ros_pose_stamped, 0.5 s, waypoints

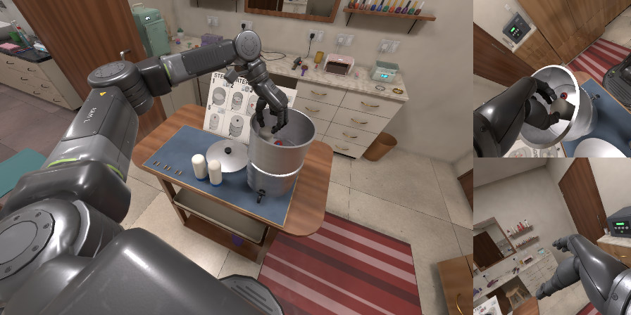R 283 -369 1372, 75 60 -30, 67 -67 32, 96, tips 15 -12 123, 21 106 124, 4 106 125, -13 107 122, -28 104 102. L 499 203 1115, -1 1 -100, -2 100 1, 25, tips 13 -28 124, 24 -69 125, 6 -66 125, -10 -40 66, -21 -39 59. Base. Head 30 48. Camera 61 71 1472, 58 32 -75, 50 -87 2
right_pose: {position: {x: 0.2830, y: -0.3690, z: 1.3720}, orientation: {x: -0.704, y: -0.391, z: -0.585, w: 0.099}}
right_gripper: {position: 0.0960}
right_thumb: {thumb_x: 0.0150, thumb_y: -0.0121, thumb_z: 0.1231}
right_index: {index_x: 0.0211, index_y: 0.1057, index_z: 0.1242}
right_middle: {middle_x: 0.0040, middle_y: 0.1064, middle_z: 0.1253}
right_ring: {ring_x: -0.0125, ring_y: 0.1067, ring_z: 0.1216}
right_little: {little_x: -0.0281, little_y: 0.1044, little_z: 0.1022}
left_pose: {position: {x: 0.4987, y: 0.2025, z: 1.1145}, orientation: {x: 0.010, y: -1.000, z: -0.004, w: 0.004}}
left_gripper: {position: 0.0247}
left_thumb: {thumb_x: 0.0134, thumb_y: -0.0281, thumb_z: 0.1236}
left_index: {index_x: 0.0235, index_y: -0.0693, index_z: 0.1255}
left_middle: {middle_x: 0.0060, middle_y: -0.0663, middle_z: 0.1247}
left_ring: {ring_x: -0.0102, ring_y: -0.0401, ring_z: 0.0662}
left_little: {little_x: -0.0212, little_y: -0.0395, little_z: 0.0594}
base: {forward: 0.0000, left: 0.0000, turn_left: 0.000}
head: {pan: 0.522, tilt: 0.839}

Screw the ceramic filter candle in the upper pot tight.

right_pose: {position: {x: 0.2813, y: -0.3691, z: 1.3726}, orientation: {x: -0.703, y: -0.391, z: -0.585, w: 0.098}}
right_thumb: {thumb_x: 0.0149, thumb_y: -0.0120, thumb_z: 0.1231}
right_index: {index_x: 0.0211, index_y: 0.1056, index_z: 0.1242}
right_ring: {ring_x: -0.0126, ring_y: 0.1067, ring_z: 0.1216}
left_pose: {position: {x: 0.4987, y: 0.2021, z: 1.1155}, orientation: {x: 0.469, y: -0.883, z: 0.002, w: 0.001}}
left_gripper: {position: 0.0302}
left_thumb: {thumb_x: 0.0154, thumb_y: -0.0241, thumb_z: 0.1246}
left_middle: {middle_x: 0.0060, middle_y: -0.0691, middle_z: 0.1257}
left_ring: {ring_x: -0.0103, ring_y: -0.0400, ring_z: 0.0662}
left_little: {little_x: -0.0209, little_y: -0.0395, little_z: 0.0594}
base: {forward: -0.0003, left: -0.0001, turn_left: 0.000}
